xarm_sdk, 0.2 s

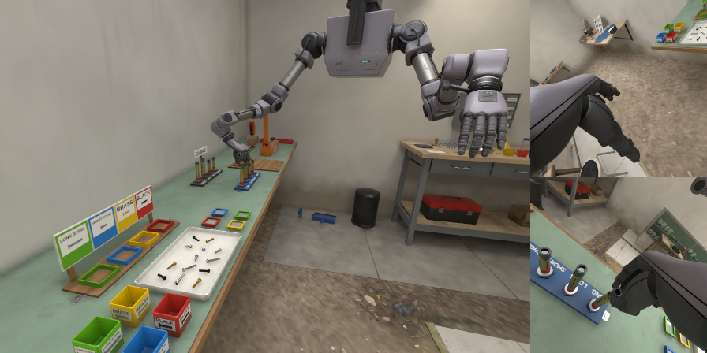R 377 -429 123, 0 0 -100, -41 91 0, 11, tips 15 35 124, 22 61 125, 5 60 125, -11 40 63, -27 37 56. L 592 425 353, 0 0 -100, -100 0 0, 96, tips 15 12 123, 26 -105 124, 5 -106 125, -16 -106 122, -40 -102 103. Base. Camera 1376 327 464, -81 -50 -31, -53 85 2
right.set_servo_cartesian([376.8, -428.7, 123.0, 179.7, -0.1, -155.7])
right.set_gripper_position(96)
right.move_thumb(14.7, 35.0, 123.6)
right.move_index(21.7, 61.5, 124.9)
right.move_middle(5.0, 60.2, 124.9)
right.move_ring(-11.4, 39.9, 62.7)
right.move_little(-27.1, 37.5, 56.3)
left.set_servo_cartesian([592.4, 424.9, 353.3, -180.0, 0.0, -90.0])
left.set_gripper_position(850)
left.move_thumb(15.0, 12.0, 123.1)
left.move_index(25.9, -105.4, 124.4)
left.move_middle(5.0, -106.2, 125.3)
left.move_ring(-16.1, -106.3, 121.7)
left.move_little(-39.7, -102.0, 103.2)
base.move(0.0, 0.0, 0.0)

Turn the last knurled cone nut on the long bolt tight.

right.set_servo_cartesian([376.8, -428.7, 123.0, 179.7, -0.1, -167.2])
right.set_gripper_position(0)
right.move_thumb(17.0, 52.9, 117.5)
right.move_index(20.8, 51.8, 122.0)
right.move_middle(5.0, 51.5, 121.1)
right.move_ring(-11.3, 39.9, 60.3)
right.move_little(-27.1, 37.5, 54.7)
left.set_servo_cartesian([592.3, 424.9, 353.3, -180.0, 0.0, -90.0])
left.move_thumb(15.0, 11.9, 123.1)
base.move(0.0, -0.1, 0.0)
